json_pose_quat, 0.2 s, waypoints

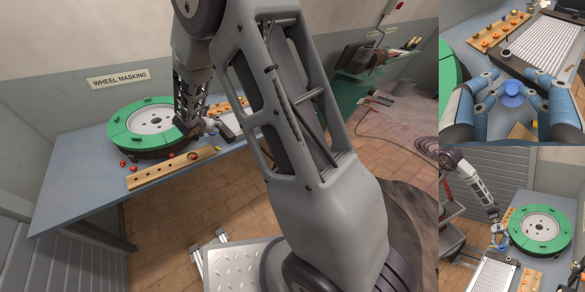R 894 148 90, 70 -38 -61, -48 -88 0, 40, tips 18 -28 147, 18 28 146, -18 18 149, -18 -18 149. Base. Camera 303 181 551, 69 -8 -72, -11 -99 0
{"arm": {"position": [0.894, 0.148, 0.090], "rotation": [0.112, 0.868, -0.221, 0.430], "gripper": 0.040, "thumb": [0.018, -0.028, 0.147], "index": [0.018, 0.028, 0.146], "middle": [-0.018, 0.018, 0.149], "ring": [-0.018, -0.018, 0.149]}, "base": [0.000, 0.000, 0.000]}

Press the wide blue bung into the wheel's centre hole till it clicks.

{"arm": {"position": [0.897, 0.156, 0.144], "rotation": [0.090, 0.881, -0.184, 0.426], "index": [0.018, 0.029, 0.147], "middle": [-0.018, -0.001, 0.142], "ring": [-0.018, 0.002, 0.142]}}
